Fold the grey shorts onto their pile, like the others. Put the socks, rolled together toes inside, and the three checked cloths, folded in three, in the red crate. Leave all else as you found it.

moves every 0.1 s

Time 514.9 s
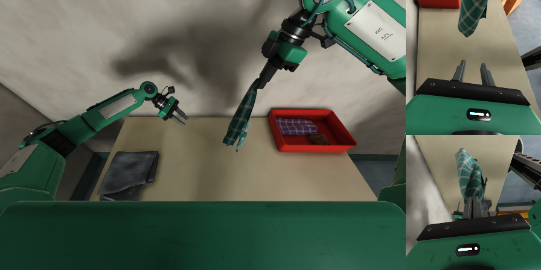C555 R544570344475597497512500401002e632553305 L477636364571567479471501404036e375599307 E500554

R485503502 L473498478498486490500
R485502502 L474499478498487489500
R487502502 L477500478498488490500
R489502502 L482500481499489492500
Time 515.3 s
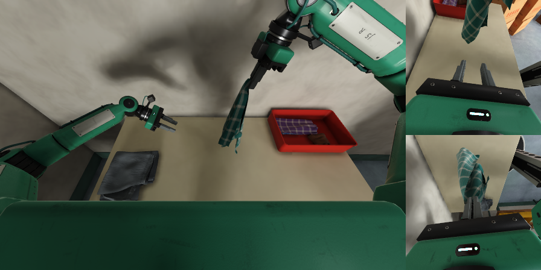C555 R537571346476597497512500401002e628553309 L466636356583555493491501400036e360601288 E500554

R492502501 L488500486499493494500
R496501500 L493500491500496496500
R499500500
L500499498
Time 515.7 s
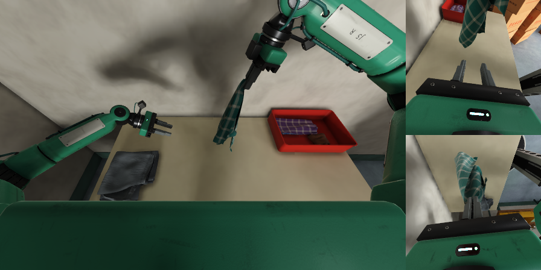C555 R535572346476597497512500401002e626553311 L462636352587550499499501400036e355601280 E500554

hold
hold
hold
hold
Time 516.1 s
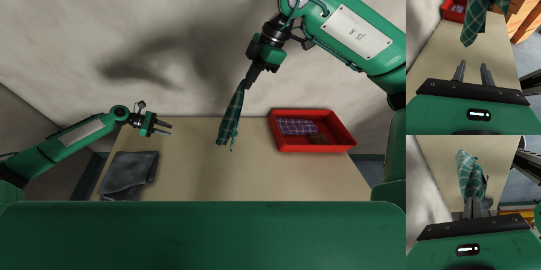C555 R535572346475597497512500401002e626553311 L462636352587550499499500400036e355601280 E500554

R501499498 L502499499
R502499498 L503499500
R502499498
hold
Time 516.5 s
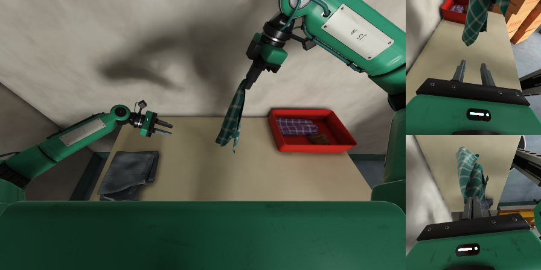C555 R535572346475597497512500401002e627553310 L463636352587550499499500400036e355601281 E500554

hold
hold
hold
hold
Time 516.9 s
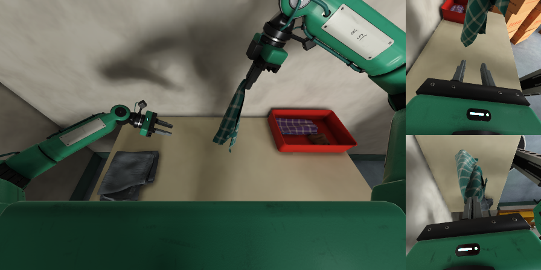C555 R535572346475597497512500401002e627553310 L463636352587550499499501400036e356601281 E500554

hold
hold
hold
hold
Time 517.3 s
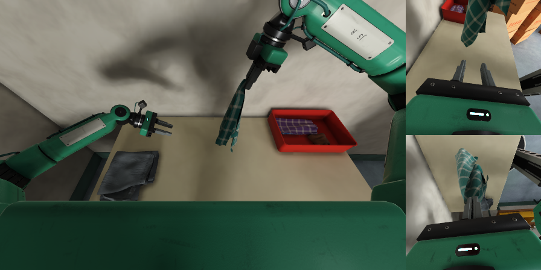C555 R535572346475597497512500401002e627553310 L463636352587550499499501400036e355601281 E500554

hold
hold
hold
hold
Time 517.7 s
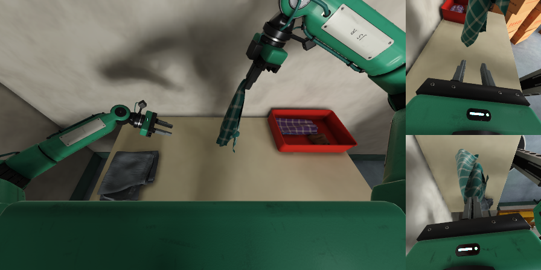C555 R535572346475597497512500401002e627553310 L463636352587550499499501400036e355601281 E500554

hold
hold
hold
hold
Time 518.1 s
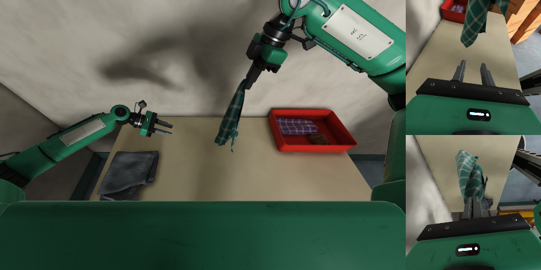C555 R535572346475597497512500401002e627553310 L463636352587550499499501400036e355601281 E500554

hold
hold
hold
hold
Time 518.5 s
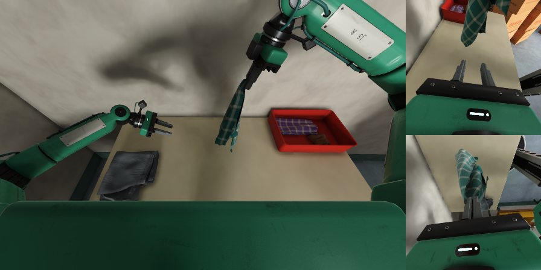C555 R535572346475597497512500401002e627553310 L463636352587550499499501400036e355601281 E500554

hold
hold
hold
hold
